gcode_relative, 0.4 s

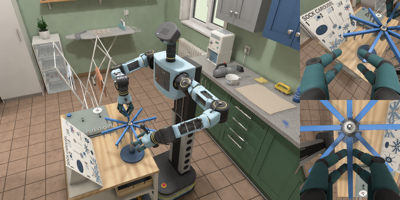R 423 82 307, 1 12 -99, 100 -9 0, 5, tips 19 -11 130, 19 10 131, -19 11 130, -19 -11 130. L 477 368 330, 38 -67 -64, -87 -49 0, 34, tips 18 25 131, 19 -25 131, -19 -25 131, -19 25 131. Base. Camera 792 1107 1155, -38 -73 -57, -88 47 -1

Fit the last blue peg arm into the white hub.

T1 G91 G1 X2.1 Y1.9 Z-5.0 A0.2 B-0.4 C0.0 S0.0
T2 G91 G1 X0.0 Y0.0 Z0.0 A0.0 B0.0 C0.0 S34.4
